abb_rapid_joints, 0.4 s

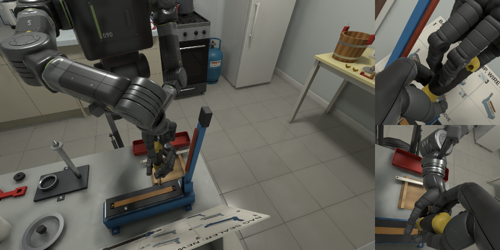R joints 85 9 -89 42 110 -95 -108, 543 -80 251, 16 -14 -98, -77 60 -21, 32, tips 15 22 125, 24 69 126, 6 69 125, -10 42 56, -22 42 51. L joints 22 -2 -49 77 122 38 -21, 559 -101 190, 65 -74 -17, -76 -66 0, 8, tips 15 -35 125, 23 -59 126, 6 -58 125, -10 -40 66, -21 -39 59. Torso joints 394. Base. Camera 877 -176 659, -63 38 -68, 52 85 -1
T_ROB_R: MoveAbsJ [84.8,8.8,-89.0,42.1,109.7,-94.7,-108.3], vmax, fine, tool0;
T_ROB_R: g_MoveTo 31.7;
T_ROB_R: Set_thumb [14.7,22.2,124.8];
T_ROB_R: Set_index [24.2,68.8,125.6];
T_ROB_R: Set_middle [5.9,69.0,124.9];
T_ROB_R: Set_ring [-10.5,42.3,56.2];
T_ROB_R: Set_little [-21.9,41.6,51.1];
T_ROB_L: MoveAbsJ [21.8,-1.8,-49.0,76.8,121.7,37.7,-20.8], vmax, fine, tool0;
T_ROB_L: g_MoveTo 8.3;
T_ROB_L: Set_thumb [15.0,-35.0,124.8];
T_ROB_L: Set_index [23.5,-58.6,125.5];
T_ROB_L: Set_middle [6.4,-57.8,125.4];
T_ROB_L: Set_ring [-9.8,-40.0,65.7];
T_ROB_L: Set_little [-21.5,-39.2,59.3];
Set_torso [393.8];
Set_base [0.0,0.0,0.0];

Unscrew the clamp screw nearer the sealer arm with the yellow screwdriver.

T_ROB_R: MoveAbsJ [87.6,23.5,-91.8,69.0,105.0,-68.2,-47.9], vmax, fine, tool0;
T_ROB_R: g_MoveTo 58.4;
T_ROB_R: Set_thumb [15.1,9.8,124.7];
T_ROB_R: Set_index [24.2,82.9,125.1];
T_ROB_R: Set_middle [5.9,83.5,125.4];
T_ROB_R: Set_ring [-10.4,40.7,61.8];
T_ROB_R: Set_little [-21.0,39.4,56.3];
T_ROB_L: MoveAbsJ [21.8,-1.7,-49.0,77.3,122.3,37.9,-21.5], vmax, fine, tool0;
T_ROB_L: g_MoveTo 8.1;
T_ROB_L: Set_thumb [15.3,-34.7,124.4];
T_ROB_L: Set_index [23.4,-57.9,125.8];
T_ROB_L: Set_middle [6.5,-58.0,125.5];
T_ROB_L: Set_ring [-10.1,-40.1,66.4];
T_ROB_L: Set_little [-21.2,-39.0,59.8];
Set_torso [391.1];
